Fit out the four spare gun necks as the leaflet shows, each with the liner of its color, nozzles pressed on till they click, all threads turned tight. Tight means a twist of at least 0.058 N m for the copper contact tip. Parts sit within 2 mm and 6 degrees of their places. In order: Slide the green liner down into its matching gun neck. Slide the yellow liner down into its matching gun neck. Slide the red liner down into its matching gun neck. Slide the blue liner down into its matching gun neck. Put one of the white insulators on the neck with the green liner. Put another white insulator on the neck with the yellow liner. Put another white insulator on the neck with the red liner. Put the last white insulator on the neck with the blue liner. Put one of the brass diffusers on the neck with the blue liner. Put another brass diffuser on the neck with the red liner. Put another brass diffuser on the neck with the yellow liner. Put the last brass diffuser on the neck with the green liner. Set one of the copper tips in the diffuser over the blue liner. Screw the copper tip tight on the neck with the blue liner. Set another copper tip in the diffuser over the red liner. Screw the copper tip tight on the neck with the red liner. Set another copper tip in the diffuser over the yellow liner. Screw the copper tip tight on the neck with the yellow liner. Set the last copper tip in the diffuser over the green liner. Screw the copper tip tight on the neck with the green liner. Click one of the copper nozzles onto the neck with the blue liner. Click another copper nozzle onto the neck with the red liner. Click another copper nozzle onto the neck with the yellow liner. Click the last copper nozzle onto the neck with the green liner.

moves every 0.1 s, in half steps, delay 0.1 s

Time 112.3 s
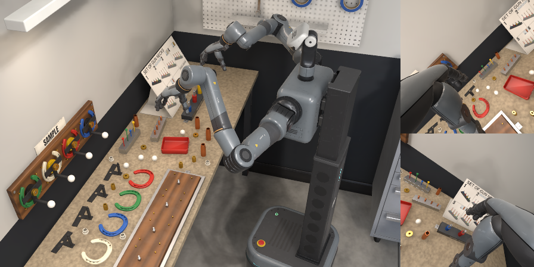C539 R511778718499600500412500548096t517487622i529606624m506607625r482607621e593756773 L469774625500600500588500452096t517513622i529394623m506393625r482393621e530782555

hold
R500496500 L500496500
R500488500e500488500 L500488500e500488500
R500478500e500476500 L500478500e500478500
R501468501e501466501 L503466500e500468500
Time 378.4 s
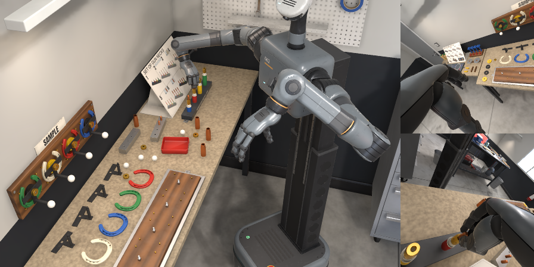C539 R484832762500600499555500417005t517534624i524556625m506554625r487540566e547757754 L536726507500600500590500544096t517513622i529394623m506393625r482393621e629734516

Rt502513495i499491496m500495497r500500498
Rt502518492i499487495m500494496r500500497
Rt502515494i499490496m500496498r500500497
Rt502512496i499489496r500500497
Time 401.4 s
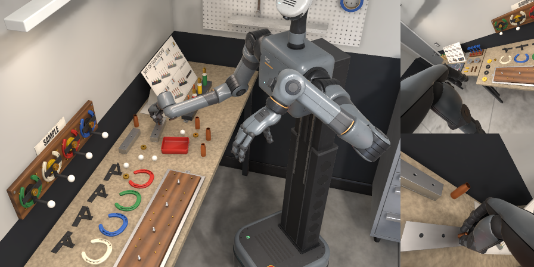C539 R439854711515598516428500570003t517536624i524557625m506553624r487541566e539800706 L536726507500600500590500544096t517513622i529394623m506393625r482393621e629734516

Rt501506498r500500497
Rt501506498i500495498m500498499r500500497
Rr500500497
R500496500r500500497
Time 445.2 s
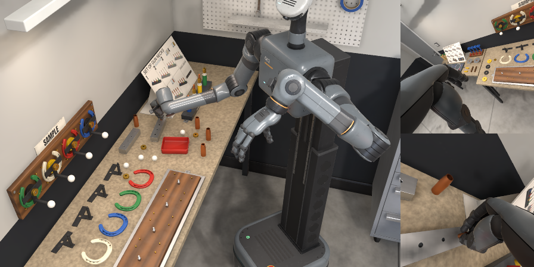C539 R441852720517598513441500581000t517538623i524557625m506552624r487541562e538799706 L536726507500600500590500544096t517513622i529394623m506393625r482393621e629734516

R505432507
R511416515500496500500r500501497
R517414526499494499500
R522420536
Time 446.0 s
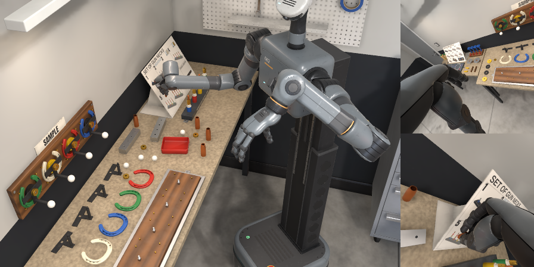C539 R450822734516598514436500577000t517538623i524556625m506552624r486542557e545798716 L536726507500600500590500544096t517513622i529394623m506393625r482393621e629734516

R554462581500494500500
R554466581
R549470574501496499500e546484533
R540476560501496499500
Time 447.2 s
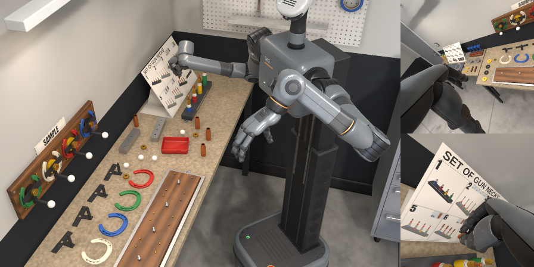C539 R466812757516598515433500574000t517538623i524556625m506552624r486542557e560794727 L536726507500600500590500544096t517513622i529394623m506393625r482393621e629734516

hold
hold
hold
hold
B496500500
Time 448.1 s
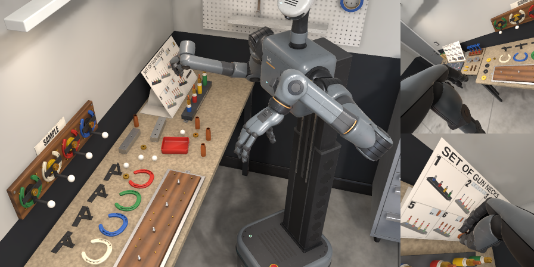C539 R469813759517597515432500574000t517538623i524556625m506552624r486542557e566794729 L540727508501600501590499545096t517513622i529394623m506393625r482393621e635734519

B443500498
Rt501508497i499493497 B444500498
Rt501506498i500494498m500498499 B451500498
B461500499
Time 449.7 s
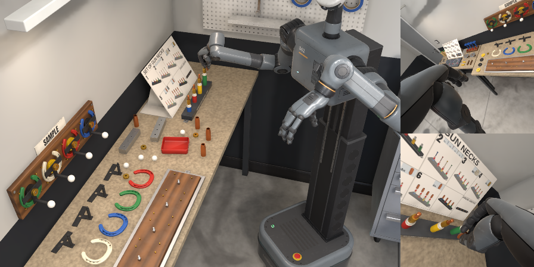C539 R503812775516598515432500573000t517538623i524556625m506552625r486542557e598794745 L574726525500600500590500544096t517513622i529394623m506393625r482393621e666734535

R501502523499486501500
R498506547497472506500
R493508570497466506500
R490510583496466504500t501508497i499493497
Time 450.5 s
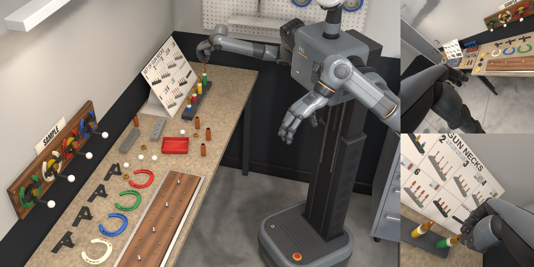C539 R500816798506599514410499544000t517538623i524556624m506552625r486542557e603787754 L574726525500600500590500544096t517513622i529394623m506393625r482393621e666734535

R498528526499478504500
R502528507
R500518500t501508498i499493498m500498499
Rt501506498
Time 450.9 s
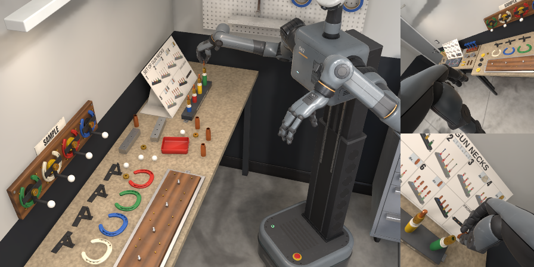C539 R499822805501599513404497529000t517538623i524556624m506552625r486542557e604784757 L574726525500600500590500544096t517513622i529394623m506393625r482393621e666734535

Rt501507498
Ri500494497
R503500500
R501504499501500501500
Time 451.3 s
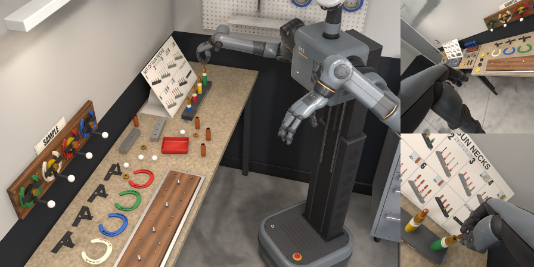C539 R499823805501599513404497529000t517537623i524555625m506552625r486542557e604785757 L574726525500600500590500544096t517513622i529394623m506393625r482393621e666734535

R501508496503500503500
R501510496
R500508500
R500508503
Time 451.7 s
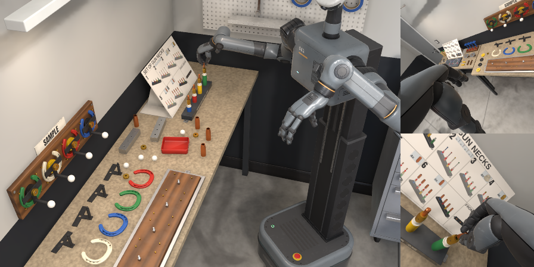C539 R499824804499599515405495529000t517537623i524556624m506552625r486542557e605786755 L574726525500600500590500544096t517513622i529394623m506393625r482393621e666734535

R500508500
R500510500
R500512500t501510497i499493498
Rt501511497m500498499
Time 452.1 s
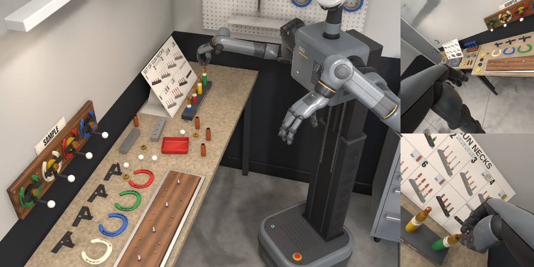C539 R499825804499599515405495529000t517537623i524555624m506552624r486542557e604786755 L574726525500600500590500544096t517513622i529394623m506393625r482393621e666734535

Rm500497499
Rt502511497
Ri499492497
hold
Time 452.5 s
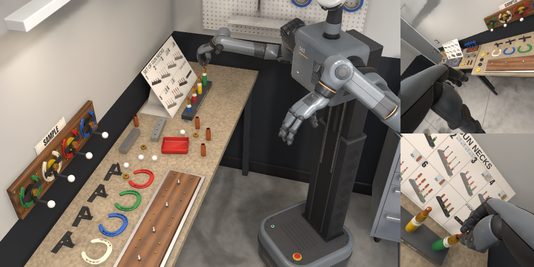C539 R499825804499599515405494529000t517538623i524556624m506552625r486542557e604786755 L574726525500600501590500544096t517513622i529394623m506393625r482393621e666734535

R501506501
R501500501
R500492503
R499486501
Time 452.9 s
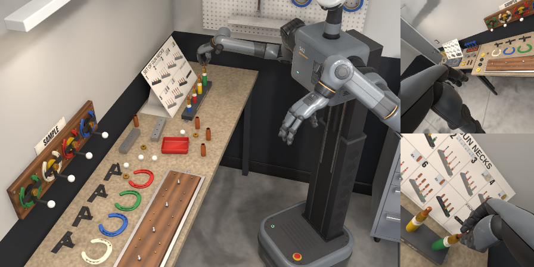C539 R499825804499599515405495529000t517538623i524556624m506552625r486542557e605786755 L574726525500600501590500544096t517513622i529394623m506393625r482393621e666734535

R500486500t501507498i500494498m500498499
R501490499
R500498500
R500506500
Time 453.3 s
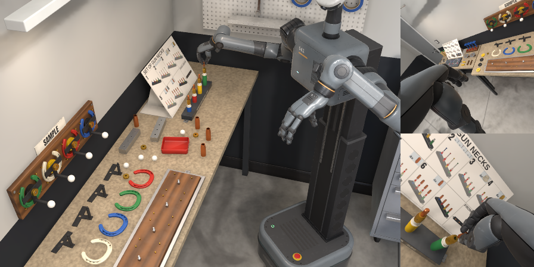C539 R499823804500599515405495529000t517538624i524556625m506552625r486542557e605785756 L574726525500600500590500544096t517513622i529394623m506393625r482393621e666734535

hold
hold
hold
R500500500
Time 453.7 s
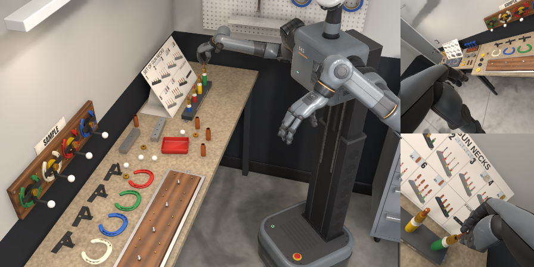C539 R499823804499599515405495529000t517538624i524556625m506552625r486542557e605785756 L574726525500600500590500544096t517513622i529394623m506393625r482393621e666734535

hold
R500502500501500496500
R500506500501500493500
R497508500
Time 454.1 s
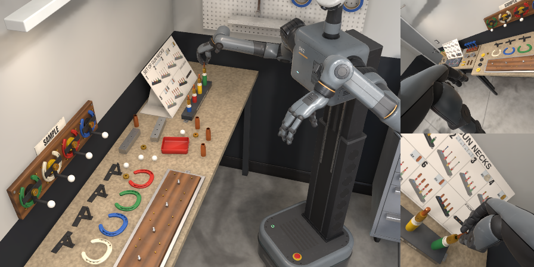C539 R499824804501599515404497529000t517538624i524556625m506552625r486542557e604785756 L574726525500600500590500544096t517513622i529394623m506393625r482393621e666734535

R499508499
R501508499
R501508499
R500510500t502508497i499493497
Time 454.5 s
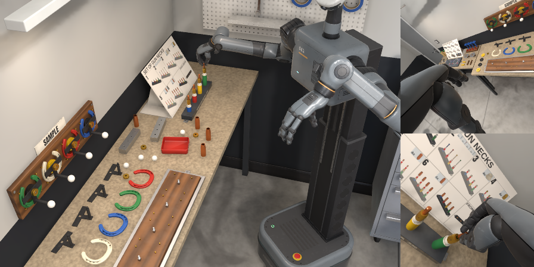C539 R499825804502599515404498529000t517538624i524556625m506552625r486542557e603785756 L574726525500600500590500544096t517513622i529394623m506393625r482393621e666734535

R500512500t502510497m500497499
Rt502511496i499492497
R501512501
hold
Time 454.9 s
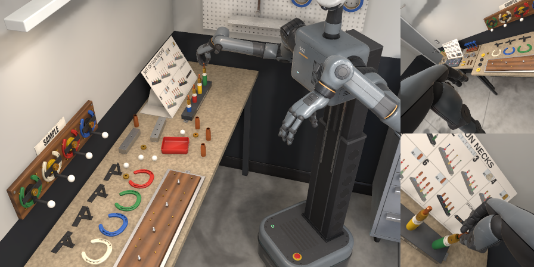C539 R499825804502599516404497529000t517538623i524555624m506552625r486542557e603785756 L574726525500600501590500544096t517513622i529394623m506393625r482393621e666734535

hold
R500506500
R500498500
R500492503
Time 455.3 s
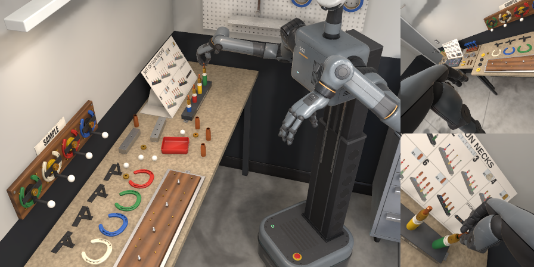C539 R499825804502599515404498529000t517538623i524556624m506552625r486542557e603785756 L574726525500600501590500544096t517513622i529394623m506393625r482393621e666734535

R500486503t502508497i499493497
R500486500t501506498i500494498m500498499
R501490499
R501498499t501507498m500499499
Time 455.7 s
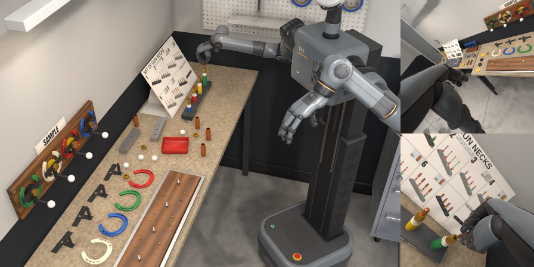C539 R499823804503599515404498529000t517538623i524556624m506552625r486542557e603785757 L574726525500600500590500544096t517513622i529394623m506393625r482393621e666734535

R500506500
hold
hold
hold
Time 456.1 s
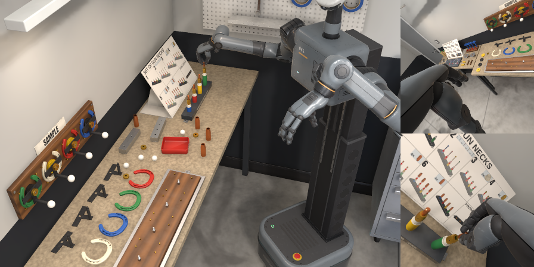C539 R499823804503599515404498529000t517538623i524556625m506552625r486542557e604785756 L574726525500600500590500544096t517513622i529394623m506393625r482393621e666734535

hold
hold
hold
R501504499496500502500
R504508498493502505500
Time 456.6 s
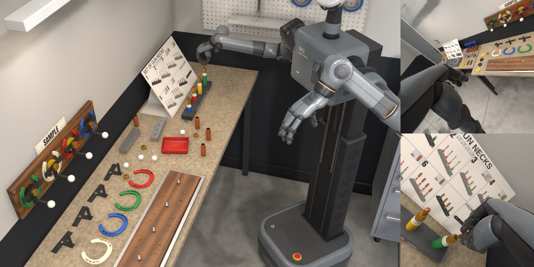C539 R499823804502599515404498529000t517538623i524556625m506552625r486542557e604785756 L574726525500600500590500544096t517513622i529394623m506393625r482393621e666734535

R504508498
R501506499499500501500
R500506500
R500506500
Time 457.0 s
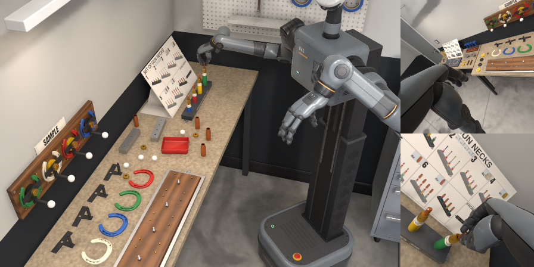C539 R500825804501599512405497530000t517538623i524556625m506552625r486542557e604785756 L574726525500600500590500544096t517513622i529394623m506393625r482393621e666734535

R500506500
R501508499t501508498i499493497m500498499
Rt501509497i499492497m500497499
Rt501510497
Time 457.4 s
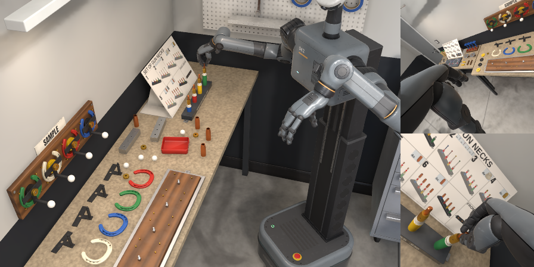C539 R500826804500599512405496530000t517538623i524556624m506552625r486542557e604786755 L574726525500600500590500544096t517513622i529394623m506393625r482393621e666734535

Ri500494498m500494497
hold
R500508500499506499500t501513496i499493498
R500506500496532502500t502518493i499490497m500492496
R499506501493562502500t502519492i499489496m500491495
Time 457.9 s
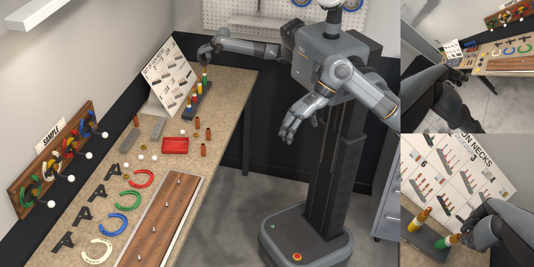C539 R500826804500599512406496535000t517539623i524556625m506552624r486542557e604786755 L574726525500600500590500544096t517513622i529394623m506393625r482393621e666734535

R497506503493578502500t502519492i499488495
R497504503493580502500
R497504503494580503500e446520464
R497504503496580504500
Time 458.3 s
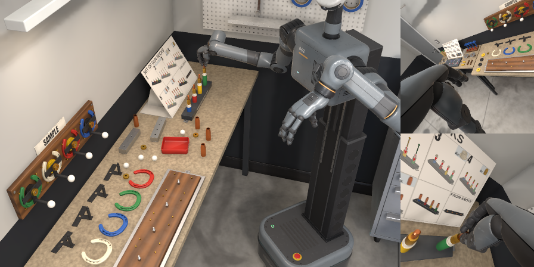C539 R499826804503600504439498579000t517539623i524555625m506550624r486542557e596793746 L574726525500600500590500544096t517513622i529394623m506393625r482393621e666734535

R499502504496580504500
R500502503496580504500
R500502503499580504500
R499502504500580503500
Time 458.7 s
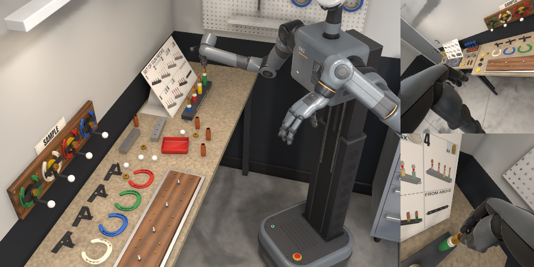C539 R499826804500600500494500600000t517539623i524555625m506549623r486542557e582795739 L574726525500600500590500544096t517513622i529394623m506393625r482393621e666734535

R499500504500578503500
R499500504500578500500
R499500504501578499500e421456498
R499500504501578499500
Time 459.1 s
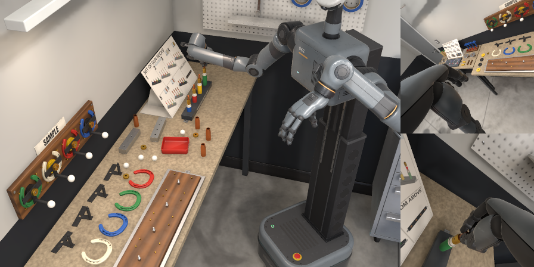C539 R498826804499600499551501586000t517539623i524555625m506548623r486542557e565790735 L574726525500600500590500544096t517513622i529394623m506393625r482393621e666734535

R499500504500578500500
R499498504500574500500i499490496
R500498506500560500500t502512495i500494497m500499498r500500502
R500498506500542500500t501500499i500502499m500508501r500498506
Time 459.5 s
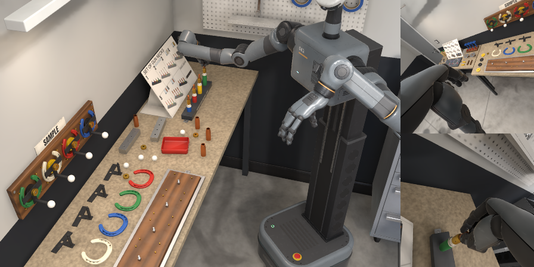C539 R498826804500600500589501545000t517540623i524556625m506548623r486542557e548776736 L574726525500600500590500544096t517513622i529394623m506393625r482393621e666734535

R500498506500522500500t500491501i501508500m500515502r500498508
Rt500490501i501508500m500515502r500499506
Rt500491501i501507500m500514502r500500504
Rt500496501i500502501m500505501
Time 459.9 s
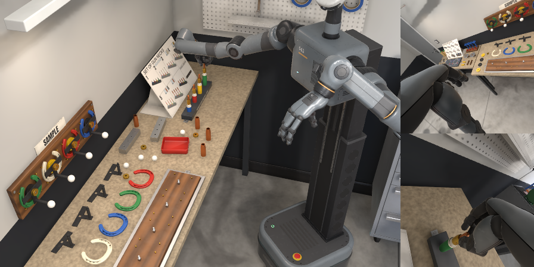C539 R498825805500600500595500531016t517531623i525563624m506563624r487541565e541766738 L573726525500600500590500544096t517513622i529394623m506393625r482393621e666734535

R499500499500496500500t500499500m500500501
R499500499500484500500i500499500m500498500
R501502499500466500500
R501502499500434500500e561590474
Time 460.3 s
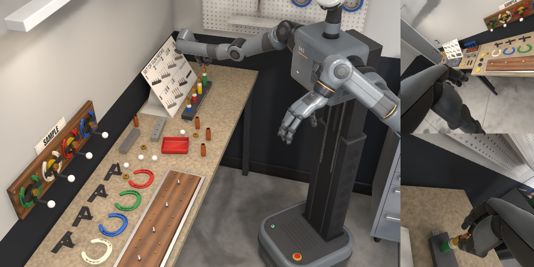C539 R498826805500600500592500540019t517529624i525564625m506565625r487541566e543769738 L573726525500600500590500544096t517513622i529394623m506393625r482393621e666734535

R503500500500406500500
R507500501500394500500
R504500501499392501500
R500500500499392501500
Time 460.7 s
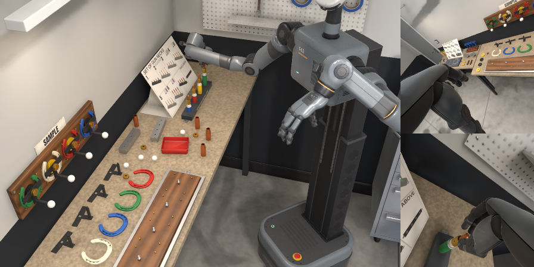C539 R499826805500600499545501590019t517529624i525564625m506565625r487541566e560789734 L574726525500600500590500544096t517513622i529394623m506393625r482393621e666734535

R500500500500392500500
R500500500499392501500
R499500501499392501500e591500539
R497500500499392501500
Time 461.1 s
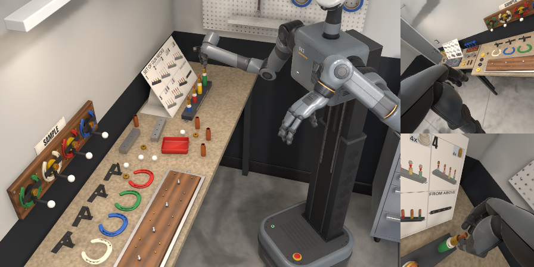C539 R499826805500600499465501594019t517529624i525564625m506565625r487541566e582797737 L574726525500600500590500544096t517513622i529394623m506393625r482393621e666734535

R499498499499390501500t500502500i500498500m500497500
R500500500497390503500t500505500i500495500m500495500
R499500501497392503500m500495500
R497500500497392500500t500504500i500495500m500495500
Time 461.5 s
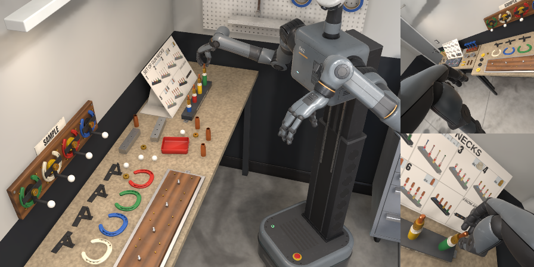C539 R499826805500600500408500538012t517532624i525561625m506561625r487541566e597791749 L574726525500600501590500544096t517513622i529394623m506393625r482393621e666734535

R497498500497392500500t500504500i500495500m500495500e468438560
R496498502496392502500t500504500i500495500m500495500
R497498500496398502500t500504500i500500499m500494500
R497494500496436502500t500501499i500498499m500499499
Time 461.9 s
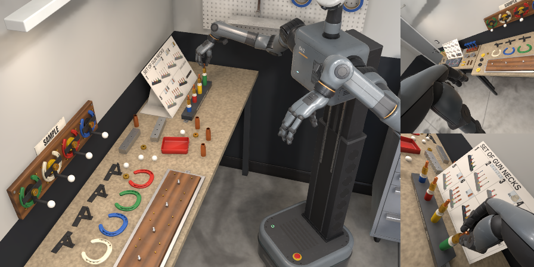C539 R499827805500600500408500460004t517536624i524557625m506555625r487541566e592778762 L574726525500600500590500544096t517513622i529394623m506393625r482393621e666734535

R497494500497478500500t501508497i500494498m500498498r500500499
Rt501516494i499491497m500495496r500500497
Rt502521492i499489496m500492496
R497496500500508500500m500494497r500500497
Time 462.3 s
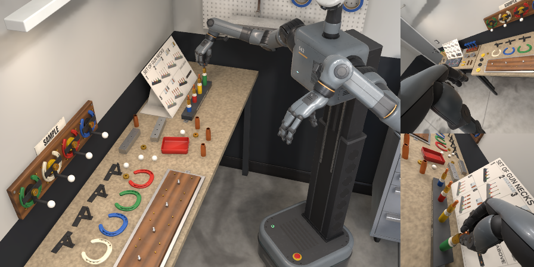C539 R499826805500600499418499443000t517538623i524556624m506551622r487541564e585772765 L574726525500600500590500544096t517513622i529394623m506393625r482393621e666734535

R497496500500546500500t502516494i499490497m500498499r500500497
R497496500501586501500t502518493i499489496r500500497
R497496500501606501500t503519492r500500497e572560460
R496496502501612501500i499488495m500498499r500500497
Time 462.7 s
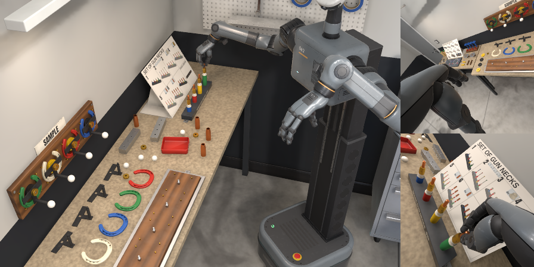C539 R500827805501600499402500482000t516539623i524556625m506549621r487541561e593778762 L574726525500600500590500544096t517513622i529394623m506393625r482393621e666734535

R494496503501612501500
R494496503503610503500r500501498e488556435
R496494504503610503500
R497494506501610501500t504520492m500499500r500501499
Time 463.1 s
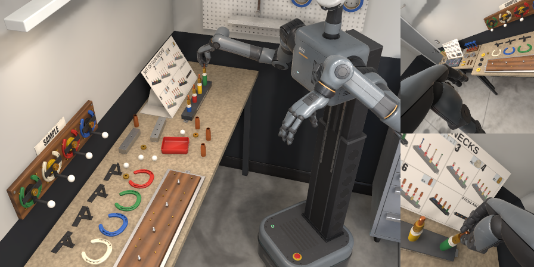C539 R499827804500600498420501560000t516539623i524555624m506548621r487541558e598790750 L574726525500600500590500544096t517513622i529394623m506393625r482393621e666734535

R497494506503610500500
R497494506503610500500
R499494507503610500500
R500494508501612499500e394474480
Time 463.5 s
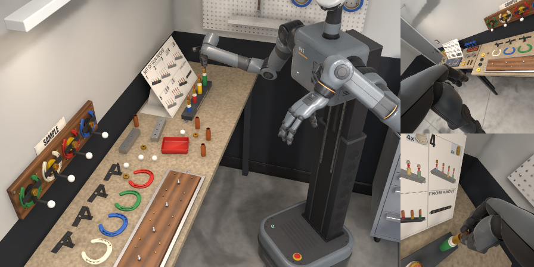C539 R499827804498600498489501599000t516538623i524555624m506548622r487542557e583796738 L574726525500600500590500544096t517513622i529394623m506393625r482393621e666734535

R502494507501612499500
R502494507501610499500
R503494508501608499500 L502498504
R502494507501602499500t505517494i499491497m500500501r500501499
